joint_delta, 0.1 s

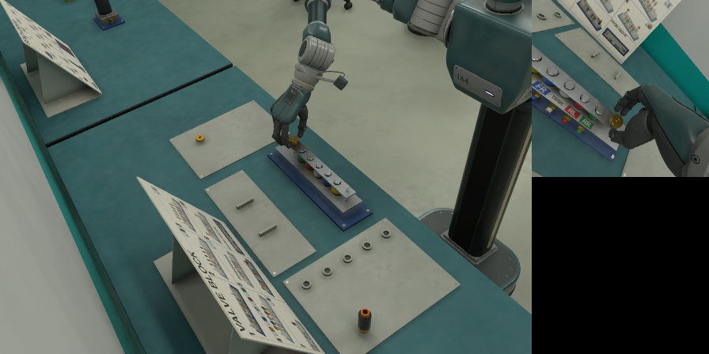R joints 116 78 -126 131 -124 56 -123, 453 -240 895, 0 -2 -100, 99 13 -1, 33, tips 15 23 125, 23 71 126, 6 71 125, -10 40 66, -21 39 60. Torso joints 629. Base. Camera 957 577 1733, -31 -63 -71, -84 54 -11

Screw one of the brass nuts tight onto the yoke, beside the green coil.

R505530502459633411231500t500500500r500500500l500500500
